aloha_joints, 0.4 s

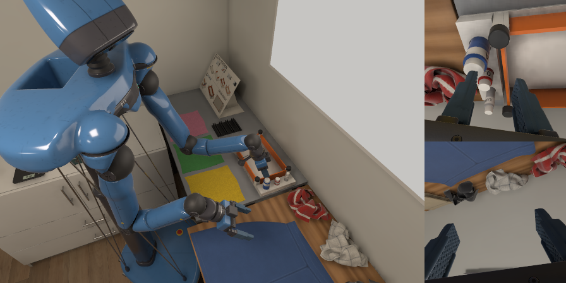R joints 6 -14 142 5 -73 -5, 486 -241 249, 82 0 -57, 0 100 0, 94. L joints -14 19 94 -6 -94 17, 606 107 121, 34 3 -94, -8 100 0, 44. Torso joints 782. Base. Camera 401 -712 1133, -4 71 -70, 100 2 -4
[-0.248, 0.339, 1.632, -0.111, -1.635, 0.301, 0.47, 0.109, -0.236, 2.475, 0.094, -1.282, -0.092, 1.00, 0.782, 0.000, 0.000, 0.000]

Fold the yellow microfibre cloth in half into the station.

[-0.248, 0.339, 1.633, -0.111, -1.635, 0.302, 0.47, 0.111, -0.235, 2.475, 0.095, -1.283, -0.093, 1.00, 0.782, -0.014, -0.004, 0.189]
